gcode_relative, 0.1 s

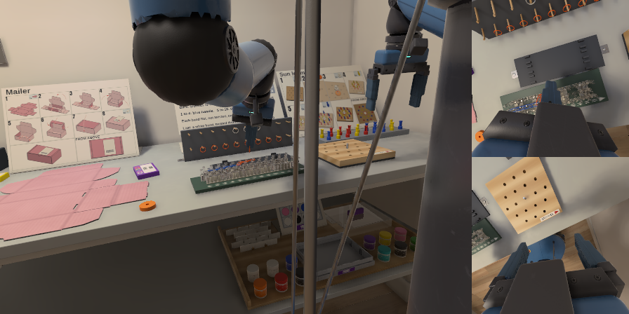R 436 -187 163, 14 0 -99, 0 -100 0, 94. L 458 162 89, 45 11 -88, -13 -97 -19, 0. Base. Camera -223 172 250, 96 5 -28, 2 -100 -8

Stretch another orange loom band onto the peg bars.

T2 G91 G1 X-2.1 Y1.9 Z0.4 A-2.1 B-2.9 C5.7 S0.0
